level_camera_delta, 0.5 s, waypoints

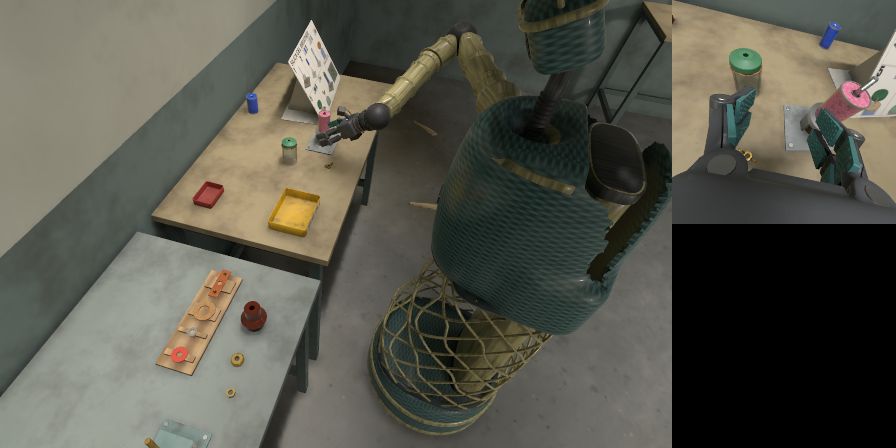R 16 892 1251, -71 60 38, 47 0 88, 78. Base. Camera 1014, 4 74 67, 100 -5 0

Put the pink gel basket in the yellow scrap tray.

R529462578500514499500 B500500500
